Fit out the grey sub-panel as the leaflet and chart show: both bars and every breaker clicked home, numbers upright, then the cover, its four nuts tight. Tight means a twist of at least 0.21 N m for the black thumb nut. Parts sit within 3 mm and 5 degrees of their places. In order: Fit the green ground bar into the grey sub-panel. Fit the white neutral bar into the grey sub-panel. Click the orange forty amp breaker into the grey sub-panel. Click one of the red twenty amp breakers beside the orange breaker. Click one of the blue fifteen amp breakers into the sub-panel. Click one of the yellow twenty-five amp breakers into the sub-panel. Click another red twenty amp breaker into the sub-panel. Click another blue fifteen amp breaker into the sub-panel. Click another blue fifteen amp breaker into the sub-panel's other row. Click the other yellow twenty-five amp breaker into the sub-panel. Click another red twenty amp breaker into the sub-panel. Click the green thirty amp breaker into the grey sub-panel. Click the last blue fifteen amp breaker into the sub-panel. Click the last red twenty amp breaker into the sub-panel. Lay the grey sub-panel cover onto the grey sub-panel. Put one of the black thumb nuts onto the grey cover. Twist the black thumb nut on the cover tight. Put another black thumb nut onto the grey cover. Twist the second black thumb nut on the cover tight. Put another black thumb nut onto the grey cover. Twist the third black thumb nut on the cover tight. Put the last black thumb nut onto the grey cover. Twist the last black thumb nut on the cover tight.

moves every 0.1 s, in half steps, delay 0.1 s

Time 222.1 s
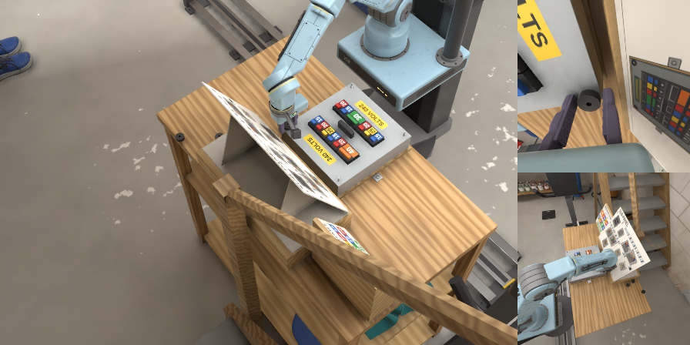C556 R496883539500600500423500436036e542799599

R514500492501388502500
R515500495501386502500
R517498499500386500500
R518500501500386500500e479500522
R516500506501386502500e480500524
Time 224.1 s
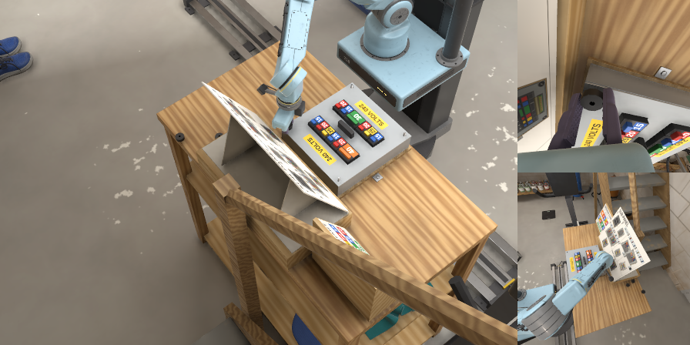C556 R501883545500600500542500591027e523802618

hold
hold
R499500498500520500500
R500500496500544500500
R503500492500572500500
R505500491498594501500
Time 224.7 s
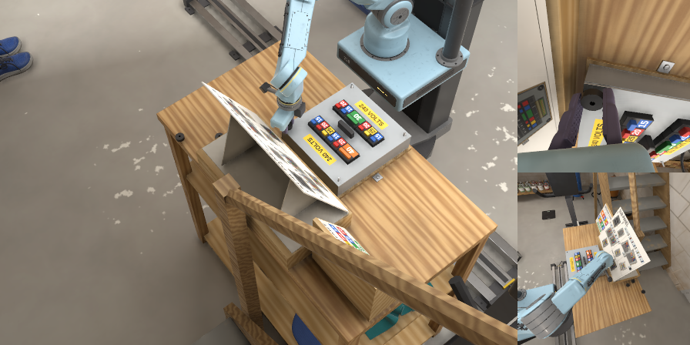C556 R501883545500600500555500584026e524802617

R502500488498604501500
R502500488498608501500e518496481
R499500487498608501500
R496500486498608501500
R493500488498612501500
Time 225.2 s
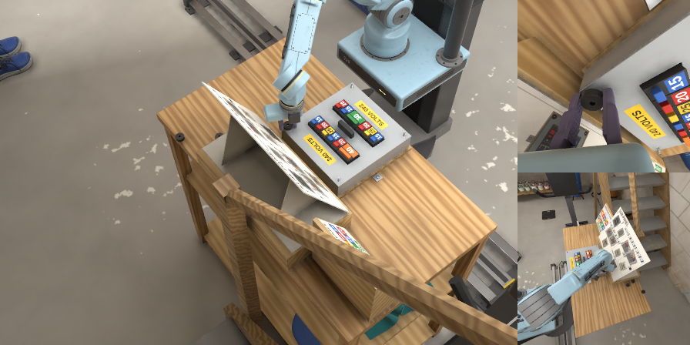C556 R503883542500600500600500505026e529800613

R491500489498612501500
R489500490498612501500
R488500492498612501500
R487500495498614501500
R486500497498614501500
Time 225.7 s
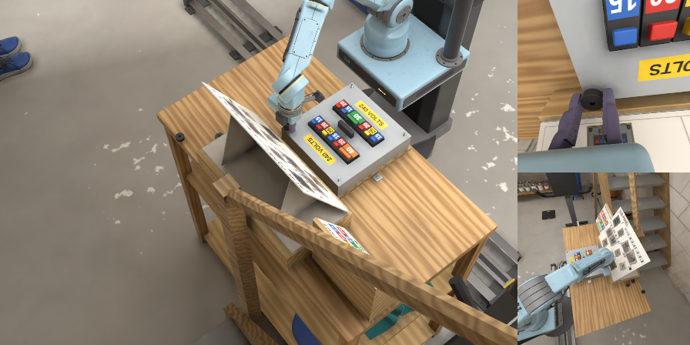C556 R501883539500600500555500416026e536799606

R485500500497616499500
R486500504497618499500e512500488
R487500506498618501500
R488500507498618501500
R491500508498610501500
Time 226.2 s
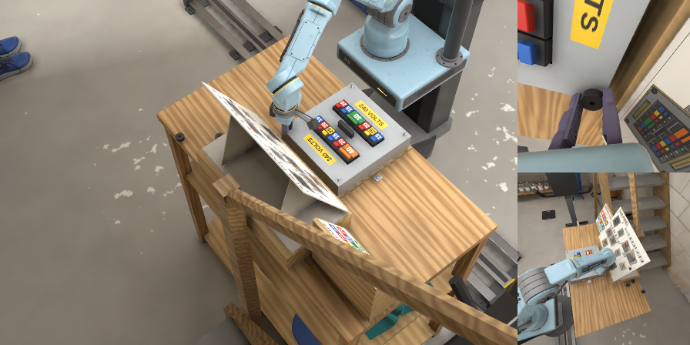C556 R498884539500600501451501413026e540799601

R493500509498588501500
R496500506498562501500
R497500503498530501500
R498500501498510501500
R500500500
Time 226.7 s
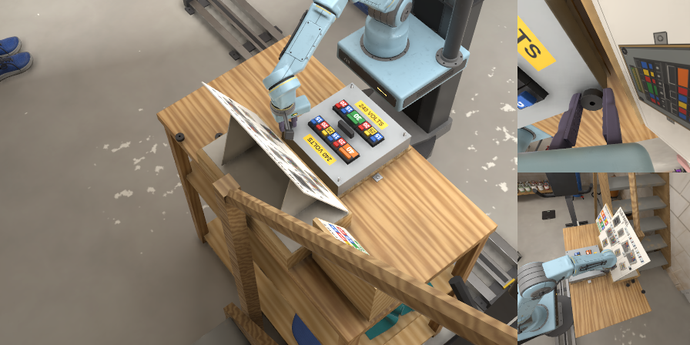C556 R496884541500600501406500465026e544799599

hold
R500500500498500501510
R500500500498500501509
hold
hold
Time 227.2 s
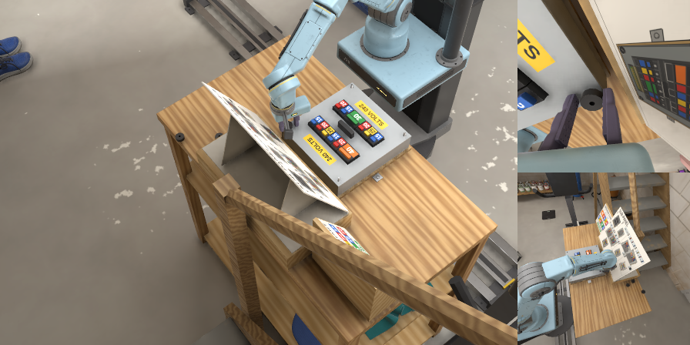C556 R496884541500600500406500466037e544799599

R500500500500494500500
R498500495500474500500
R495500489501450502500
R501500487503418501500
R510500489502396499500
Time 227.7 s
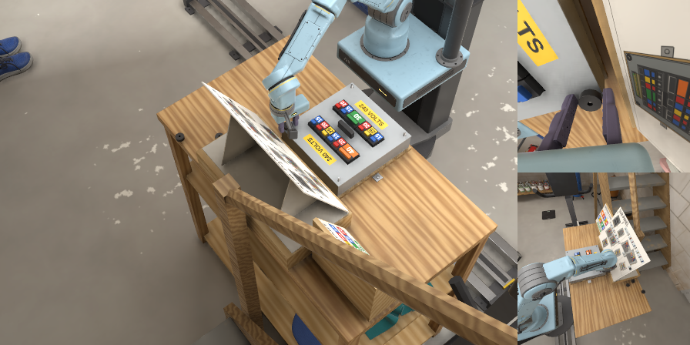C556 R496884540500600500415499447036e543799599

R514500492500388500500
R515500494500386500500e478500519
R518500496501386502500e478498520
R516500502501386502500
R518500505500384500500
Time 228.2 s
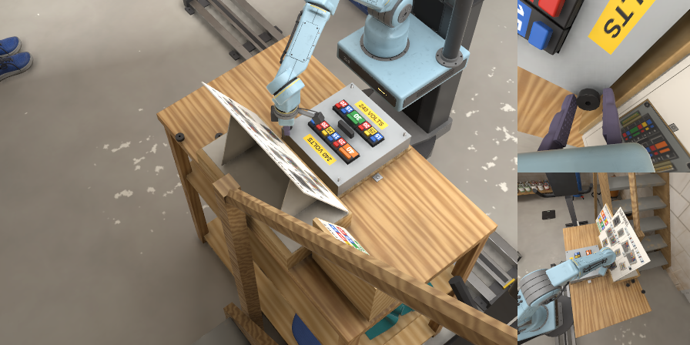C556 R499884538500600500503500400036e537800603

R514500507500386500500
R513500510501388502500
R510500513501392502500
R507500516502390499500
R504500518502390499500e475504528
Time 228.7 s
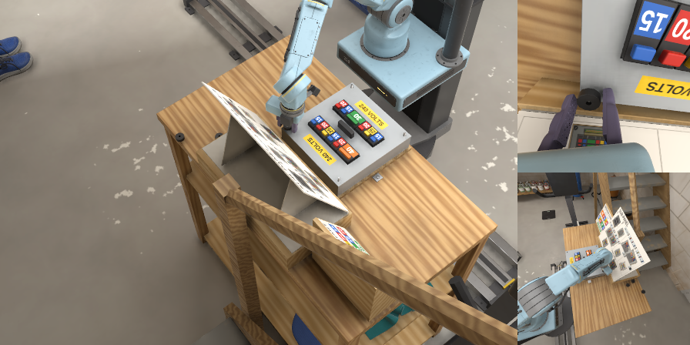C556 R503884540500600500589500455036e533799609

R500500515500392500500e473504529
R496500517500394500500e474504526
R494500516501398502500e475506524
R490502513501398502500
R490502507500408500500
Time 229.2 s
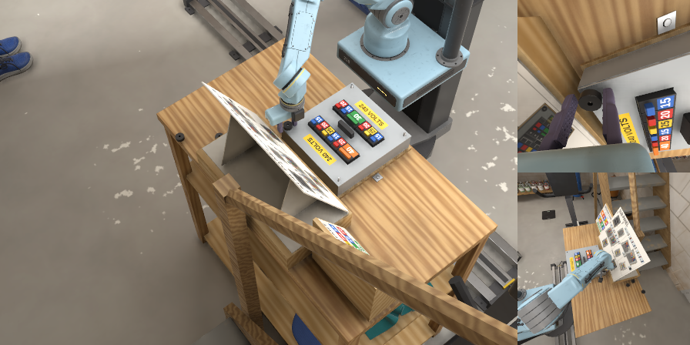C556 R503883545500600500585500553036e526800616

R489500500500428500500
R492500497500454500464
R495500498500480500500
R495500498500496500500
hold
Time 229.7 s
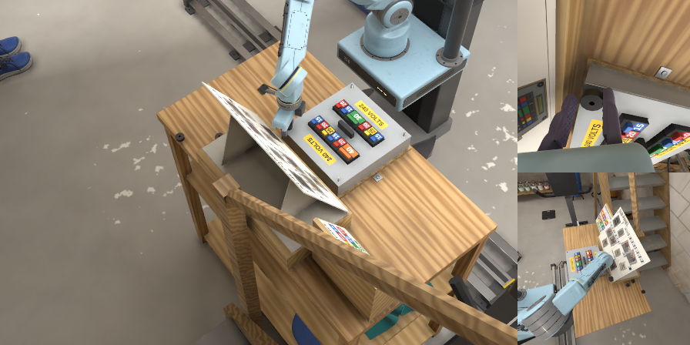C556 R501883545500600500542500591036e522802618

hold
hold
hold
hold
R500500496500514500500
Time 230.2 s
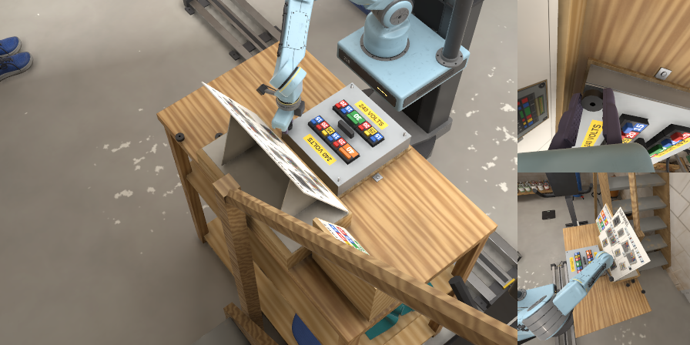C556 R501883545500600500542500591026e522803618

R502500495500536500500
R503500492498562501500
R504500489498588501500
R505500487498602501500
R503500486498606501500
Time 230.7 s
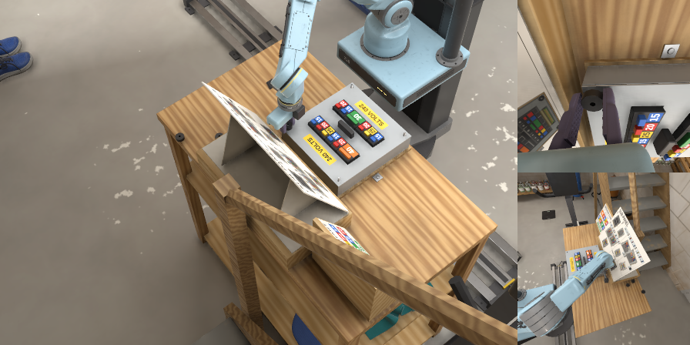C556 R502883545500600500576500565026e525801616

R500500485498608501500e518496481
R497500484498608501500
R494500485498610501500
R492500486498612501500
R488500488498612501500
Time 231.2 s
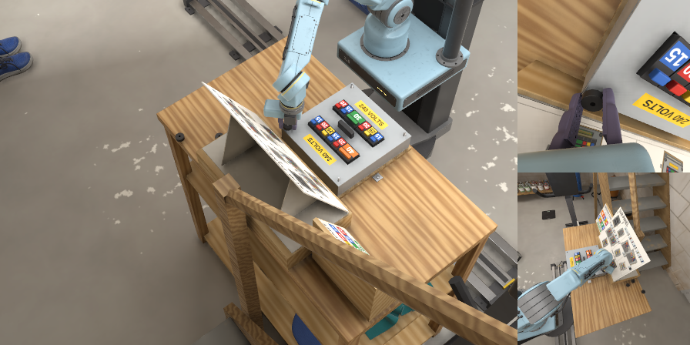C556 R503884542500600501595500470026e531799610

R486500489498612501500
R485500491498612501500
R482500495498614501500
R481500497498616501500
R483500501498618501500e514500487
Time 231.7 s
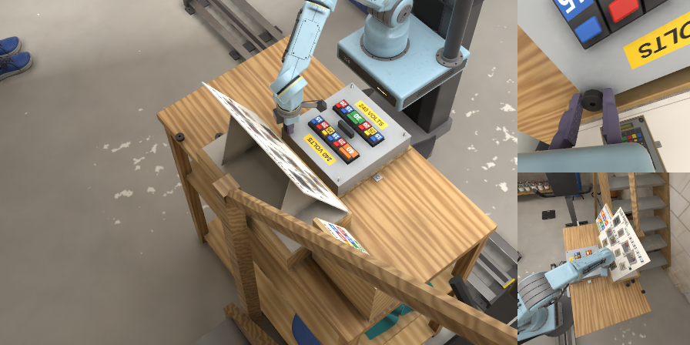C556 R501884539501600501522500402026e537799604

R484500503498618501500
R485500506498618501500
R487500510498616501500
R490500511498598501500
R493500509498572501500
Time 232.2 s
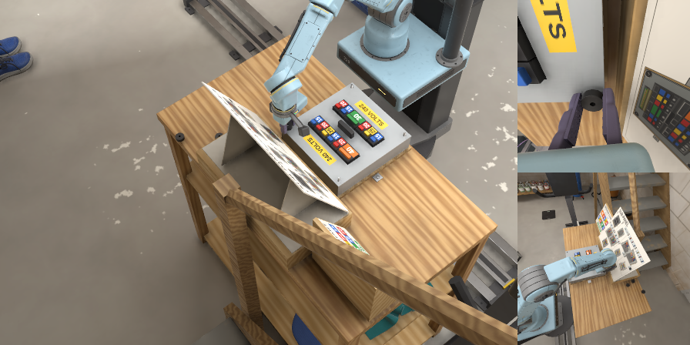C556 R497884540501600500423501436026e542799600

R496500506498542501500
hold
hold
R499500503501504502510
hold
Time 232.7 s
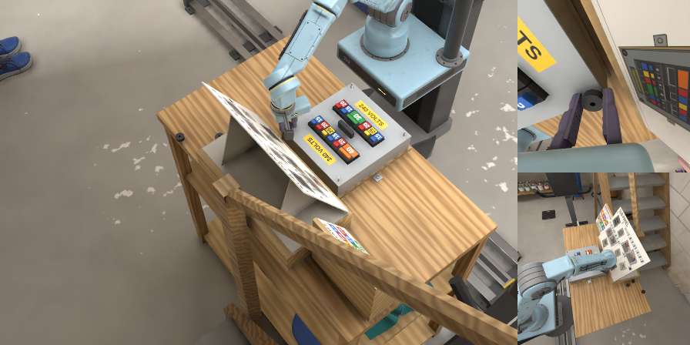C556 R497884541501600500407501464026e544799599

hold
hold
R500500500500498500500
R498500495500482500500
R495500489500458500500
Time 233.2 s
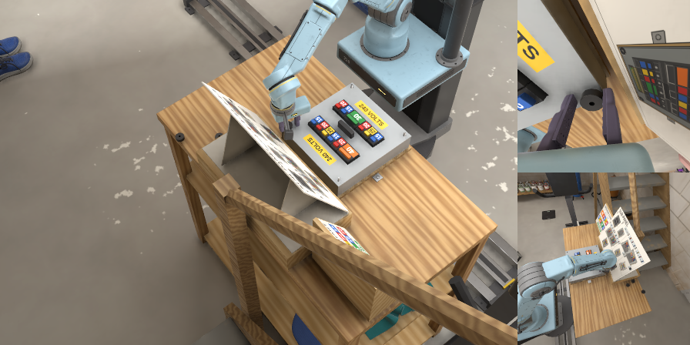C556 R496884541500600500406500465037e544799598

R499500487500428500500
R506500489500402500500
R513498490500388500500
R516500493501384502500e478500519
R518500496501384502500
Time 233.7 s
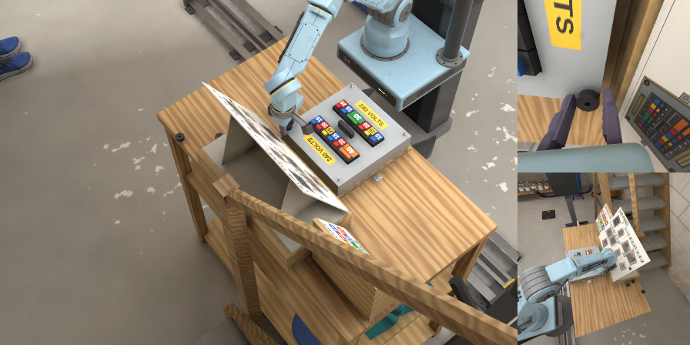C556 R497884538500600500454500411037e540800600

R517500499500386500500
R517500504500386500500
R515500509501388502500
R513500510501388502500
R512500512502390499500
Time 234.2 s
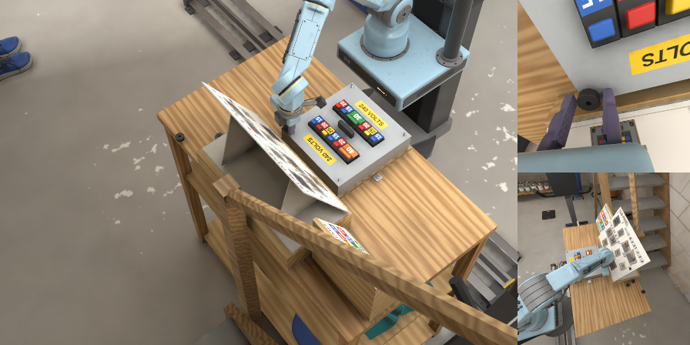C556 R502884539500600500559500419037e535799606

R506500515502392499500
R505500515501392502500e475502528
R501500517501392502500
R497502519500394500500
R496502515500396500500
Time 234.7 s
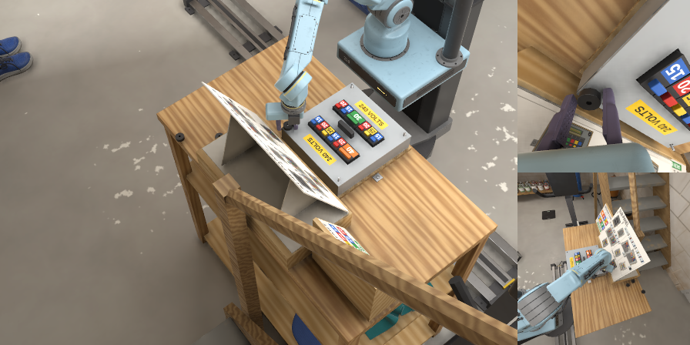C556 R504884542500600500599500510037e529800613

R492500512500398500500
R491500508502402499500
R488500503502420499500
R488500497500446500463
R494500496500472500500
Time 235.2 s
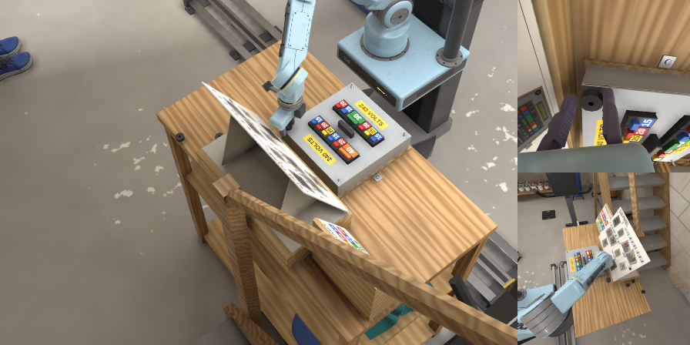C556 R501884545500600500553500585037e523802618

hold
hold
R498500496498502501500
hold
R498500496498510501500
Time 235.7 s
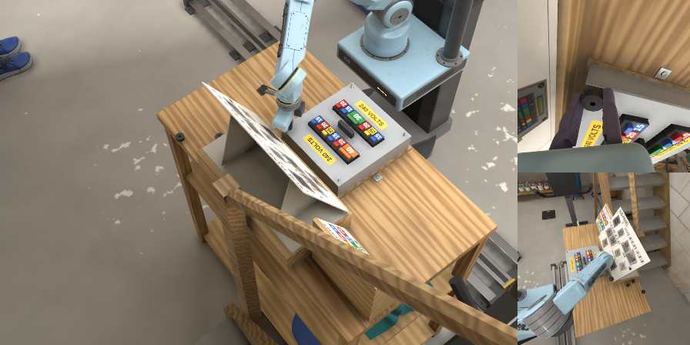C556 R501884545500600501541499591026e522803618

R502500495498540501500
R505500491498570501500e511494491
R504500489498590501500e514494487
R503500488498602501500
R503500486498606501500
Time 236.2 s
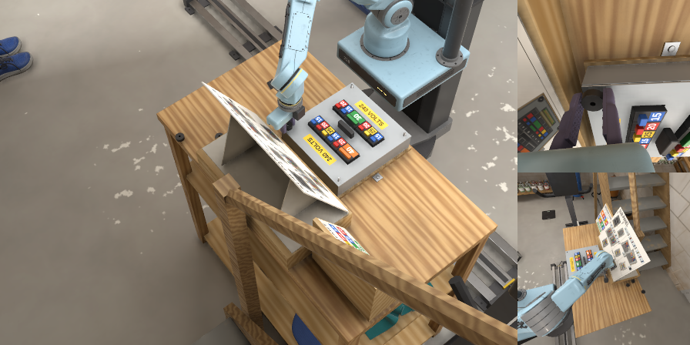C556 R502884544500600501577499563026e525801616

R500500485498608501500
R497500484498610501500
R495500485498610501500
R492500486498612501500
R490500487498614501500
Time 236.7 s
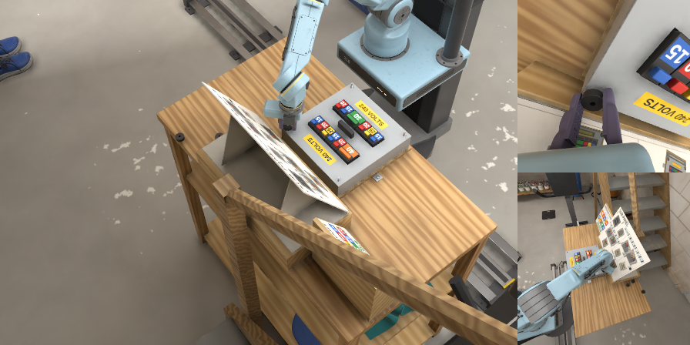C556 R503884541501600500595499468025e531799610

R489500490500614500500e515502480
R488500492500612500500
R487500495500612500500
R488500497500612500500
R487500499498614501500
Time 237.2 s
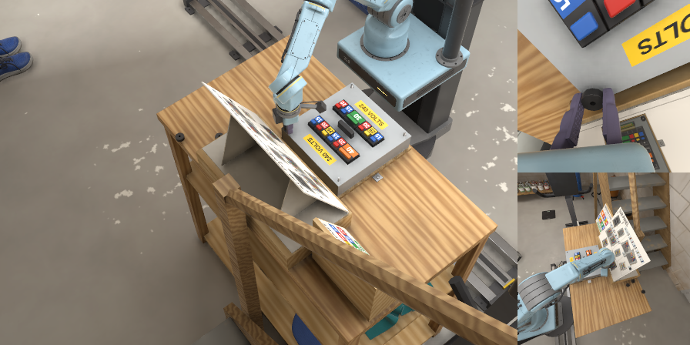C556 R500884539500600500519500402025e537799604

R487500501497616499500
R488500503497608499500
R491500504498592501500
R495500502498568501500
R497500499498534501500
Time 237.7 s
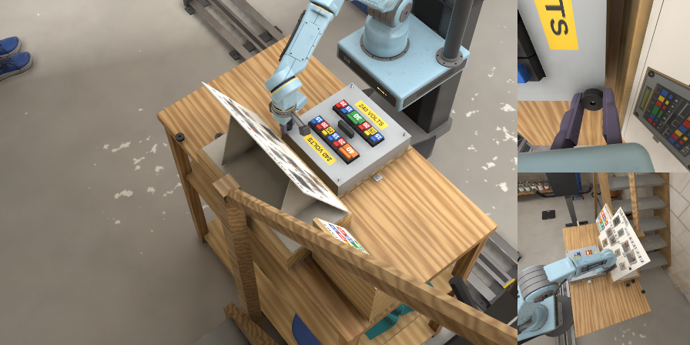C556 R497884540500600501428500431025e542799600

hold
hold
R497500499498528501500
R496500502498548501500e504500498
R497500499498536501500
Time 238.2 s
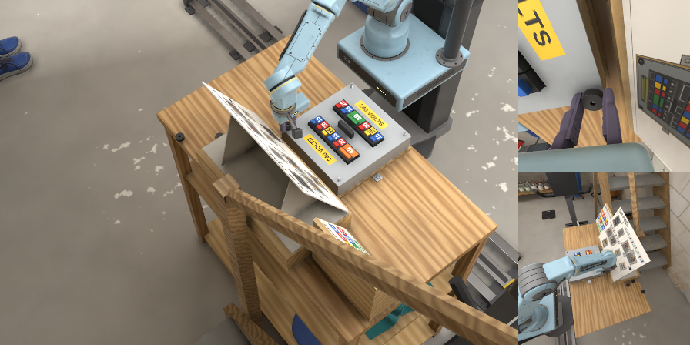C556 R497884541500600500415500448025e543799599

hold
hold
R498500496500504500511
hold
R499500498
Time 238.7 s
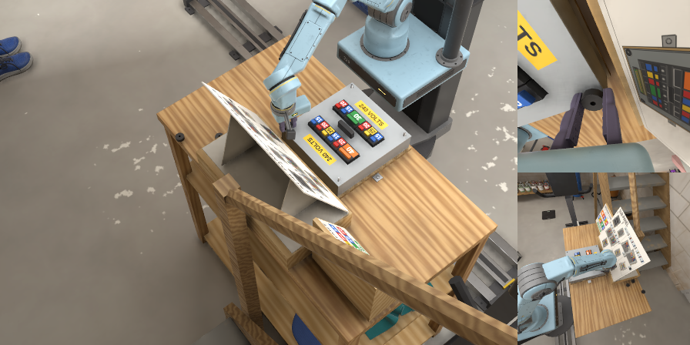C556 R497884541500600501408500461026e543799599

hold
R500500500498494501500
R497500493500462500500
R497500488500426500500
R504502485500402500500
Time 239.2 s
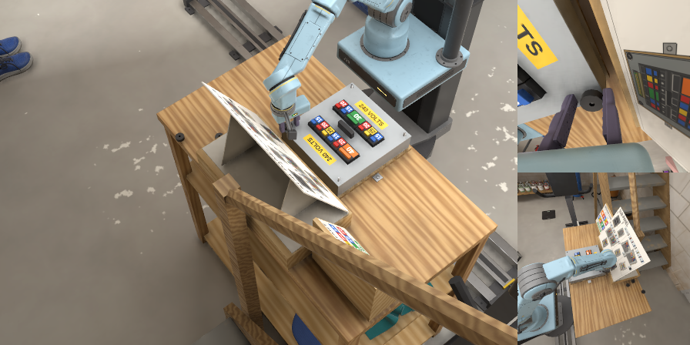C556 R496884540500600500413500451036e543799599

R512498488500390500500
R516498493501386502500
R516500497501388502500
R513500505501396502500
R508502509502412499464
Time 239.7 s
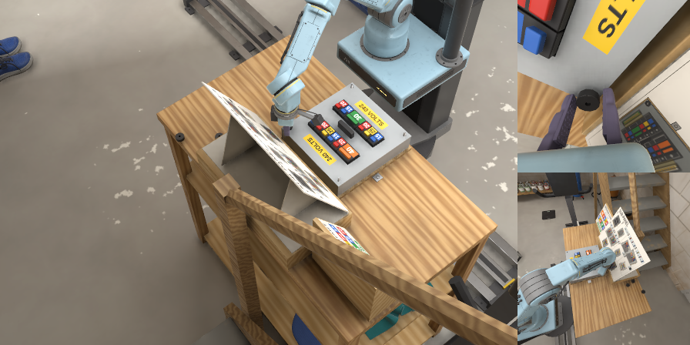C556 R499884538500600500496500400036e538800602

R506500508500448500500e485498515
R503500501500482500500
hold
hold
hold
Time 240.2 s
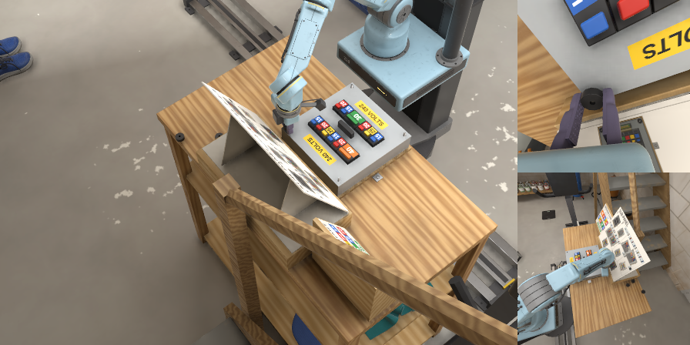C556 R500884539500600500538500408025e535800606

R499500498500504500500
R499500498500514500500
R499500498500526500500
R497500497500532500500
R497500497500532500500
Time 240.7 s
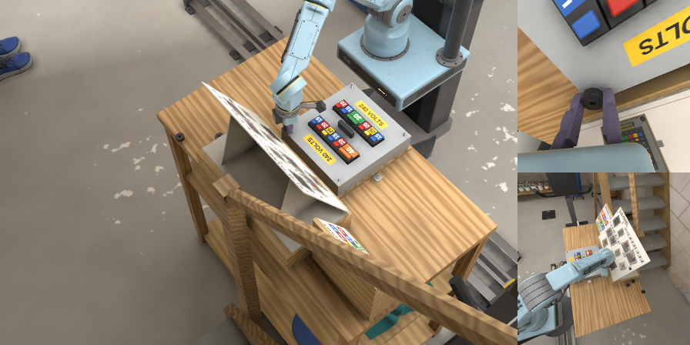C556 R500884539500600500528500404025e536800605

R499500498500524500500
hold
hold
R499500498498530501500
R497500497497550499500
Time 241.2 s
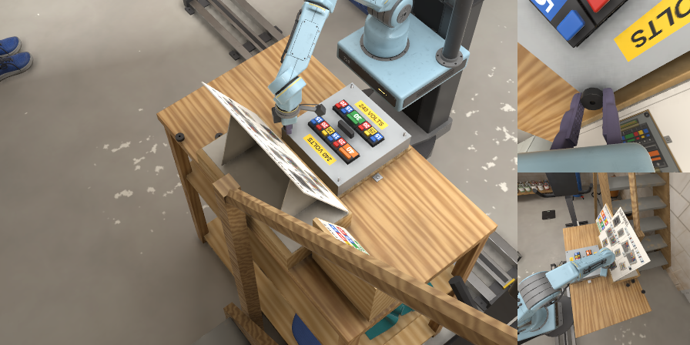C556 R500884539500600501515501401025e536800604

R497500497499538498500
R499500498500518500500
hold
hold
R501500497499504498510
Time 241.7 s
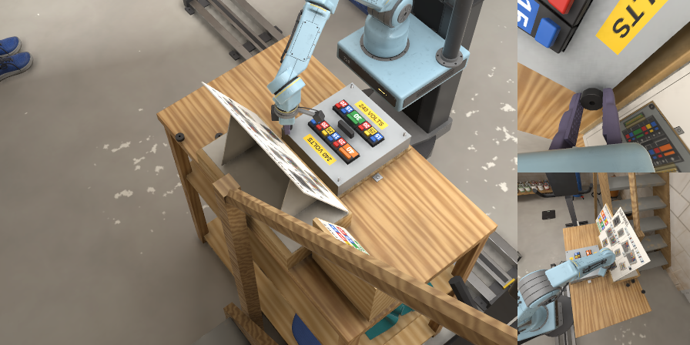C556 R499884539500600500495500400026e538799603

hold
hold
hold
hold
R499496498
R499492498
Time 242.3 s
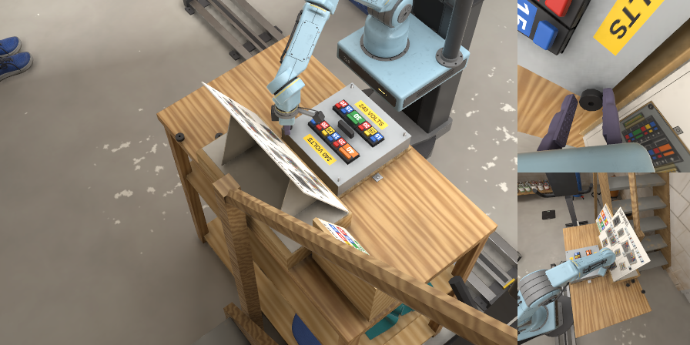C556 R499884539500600500493500400036e538800603

R497480499500494500500
R495468502498484501503
R485462515498464501503
R475464528497444499500
R467476540497428499500
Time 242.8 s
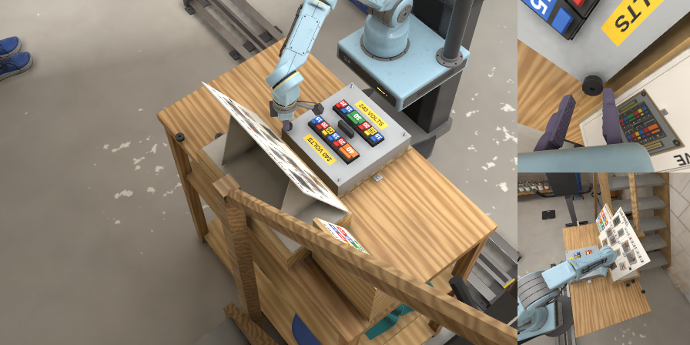C556 R498878540500600499508499400039e538798606

R464488546496418500500
R463496549496414500500
R461500550494410501500e462502554
R462512549494410501500
R460528553492406501500
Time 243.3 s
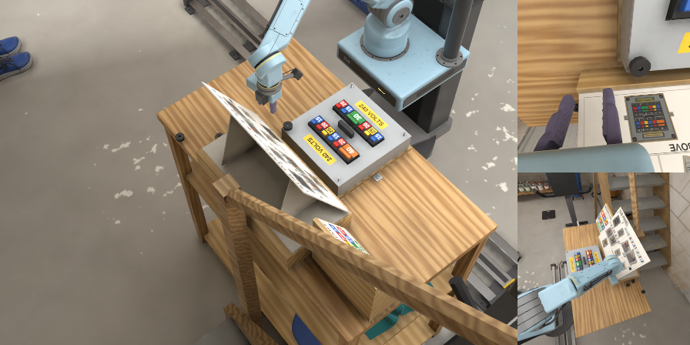C556 R488874552503600495575495434039e530796618

R460542553491402504500
R458554553491402504500
R455560548491406504500
R450556535490414507500
R445546513492428506500
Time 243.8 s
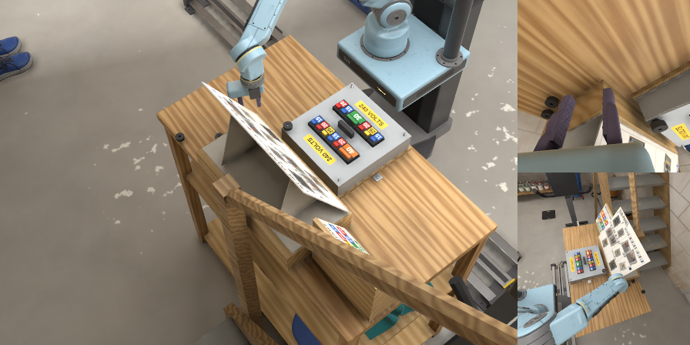C556 R476886566507599491598495519039e517803632

R436532478493450503500
R429518448496472502500
R434506433499488503500
R442502432
R455500447500500500500
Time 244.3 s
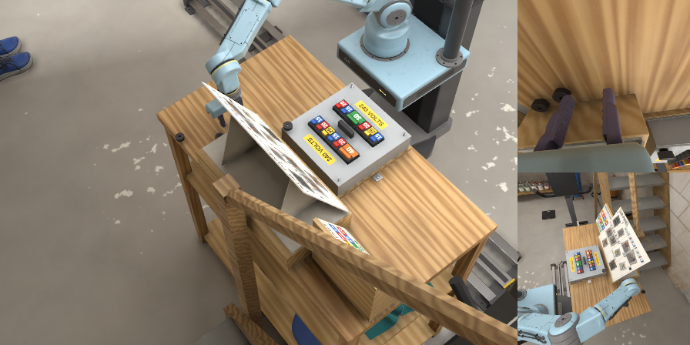C556 R459893559508599489582500558039e505820625

R472500466
R486498482
hold
hold
R500500500
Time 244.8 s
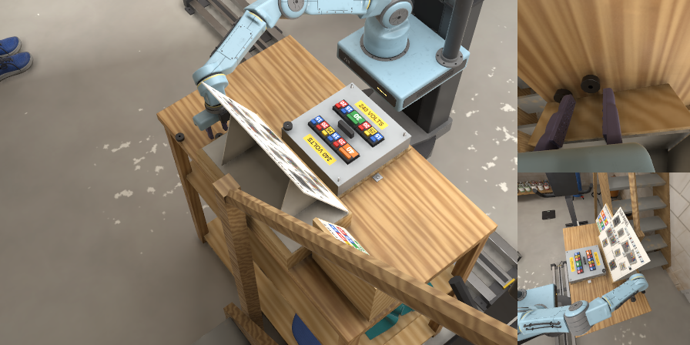C556 R452894550508599489582500558039e503829615

hold
R500506500
R500514500
R499522498
R498526496
R498526496e490516502
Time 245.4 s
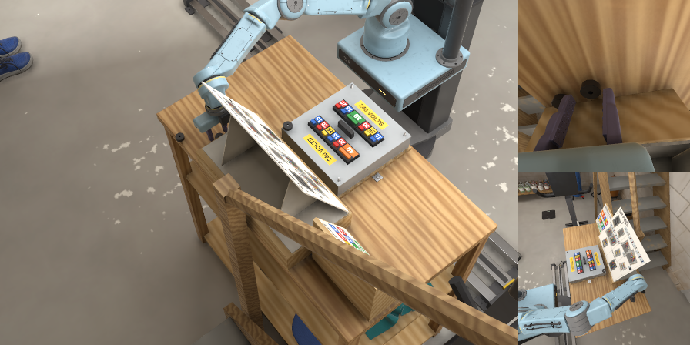C556 R452897550508599489582500558039e502830615

R497520497
R495510498
R497504497
R497502499
hold
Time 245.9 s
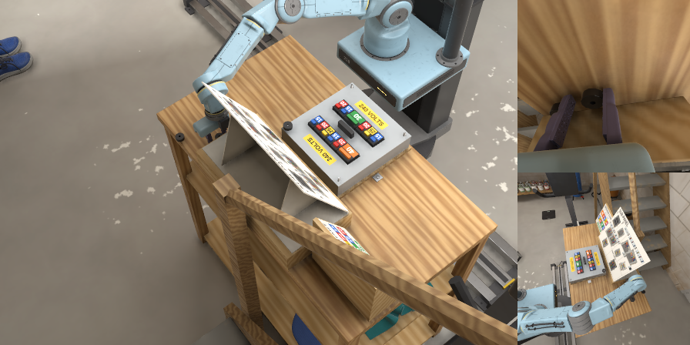C556 R451901549508599489582500558039e501834615

hold
R500500500500500500461
hold
hold
hold
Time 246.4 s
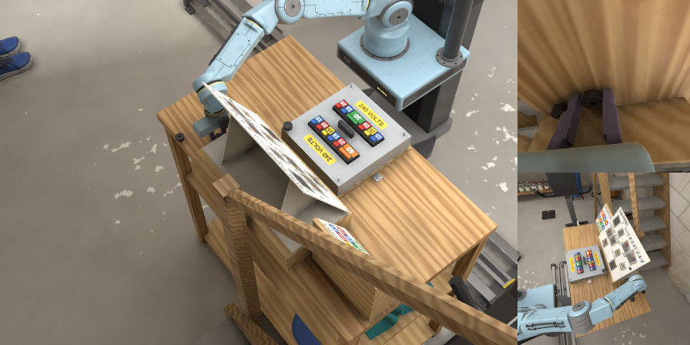C556 R451901549508599489582500557026e500834614

hold
hold
hold
hold
R503490503
R508480509
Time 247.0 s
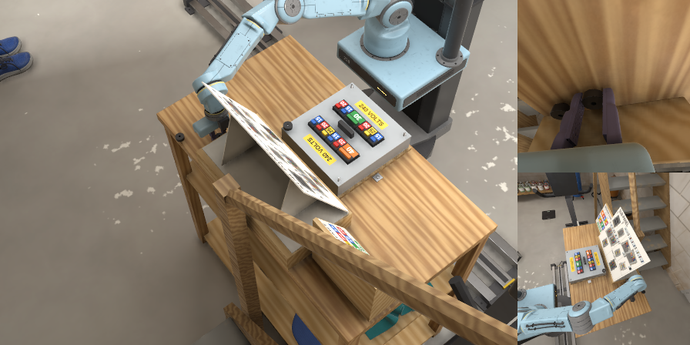C556 R451901549508599489582500558025e500834614

R525472526
R540474546
R554482564
R562492571
R569496579500500500500
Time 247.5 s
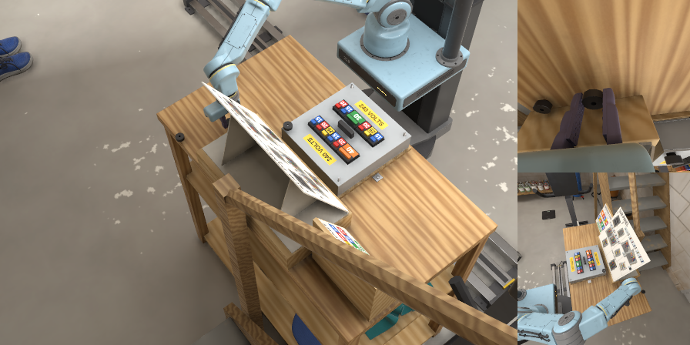C556 R461895561508599489582500558025e504820626

R579496586
R583492571500496500500e541440565
R579482535502492499500
R573470488502486499500
R568456442500480500500
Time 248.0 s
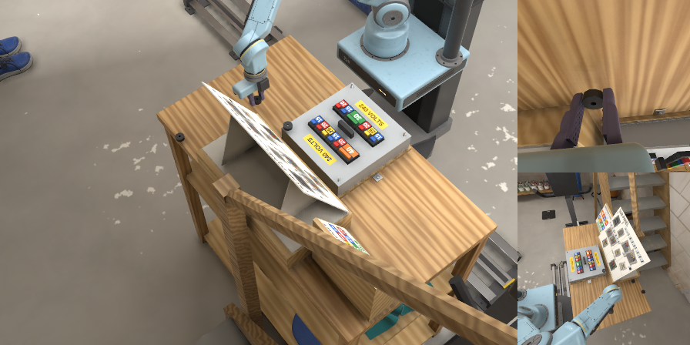C556 R482892577508599489580500561025e515803643

R565448413502478499500
R562446403502478499500
R563446398500476500500
R563448398500476500500
R564458398500476500500
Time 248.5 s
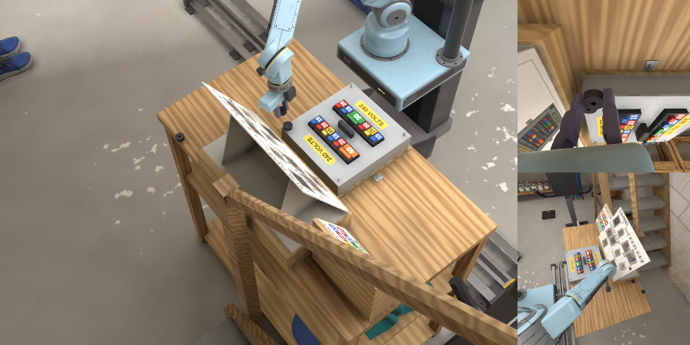C556 R500877552510599492564500577025e522799630

R565472395500476500500
R567486392499474498500e507534416
R568500390499474498500e508544409
R568510390500474500500e519550402
R569512389498474501500
